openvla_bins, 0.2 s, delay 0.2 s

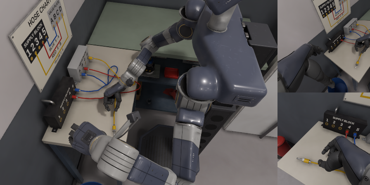R -131 81 972, -3 93 38, -100 -3 -2, 10, tips 15 29 124, 15 64 125, 6 44 74, -10 40 66, -21 39 60. L -136 142 621, -4 37 93, 84 52 -17, 96, tips 15 12 123, 21 -106 124, 4 -106 125, -13 -107 122, -28 -104 102. Base. Camera 909, 5 -61 -79

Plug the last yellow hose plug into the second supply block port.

129 131 131 127 126 128 26 128 128 128 128 128 128 128 128 128 128 128 128 128 128 128 128 128 128 128 128 128 255 128 128 128 128 128 128 128 128 128 128 128 128 128 128 128 128 128 128
